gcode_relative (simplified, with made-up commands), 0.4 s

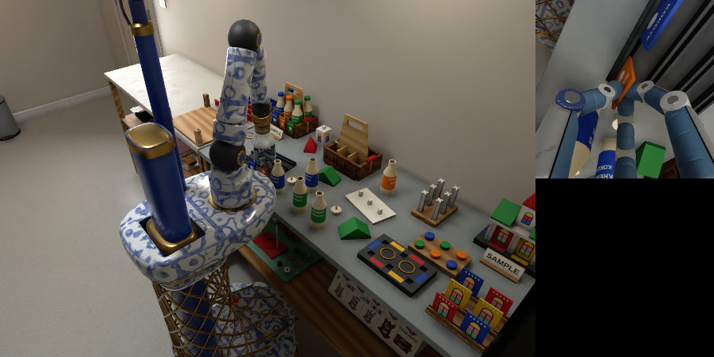R 310 158 78, 0 0 -100, 99 12 0, 1, tips 0 -10 147, 6 4 146, -5 4 146. Base. Camera -421 -855 947, 47 64 -60, 79 -62 -4

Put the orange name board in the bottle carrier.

G91 G1 X42.0 Y-27.4 Z51.9 A0.3 B0.6 C-1.3 S0.0
M100 (index) -1.9 -0.6 -1.9
M100 (middle) -0.3 -1.2 0.2
